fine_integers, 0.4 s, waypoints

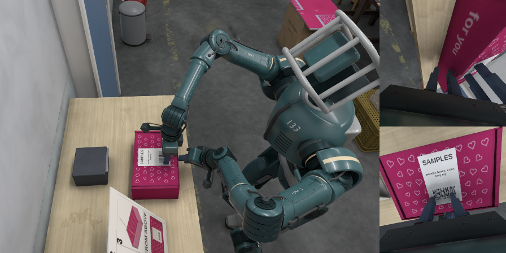R 509 3 91, 10 1 -100, -1 -100 -1, 36. L 440 -2 56, 52 -49 -70, 79 -1 61, 20. Base. Camera 566 632 1014, -13 -63 -76, -99 12 7
50889,327,9099,-31262,216,-1543,3616,44014,-204,5603,18034,14955,1247,1985,0,0,0

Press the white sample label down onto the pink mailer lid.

50064,348,8508,-31248,297,-1301,3618,44226,-253,5587,18024,14947,1259,2041,7,3,-1
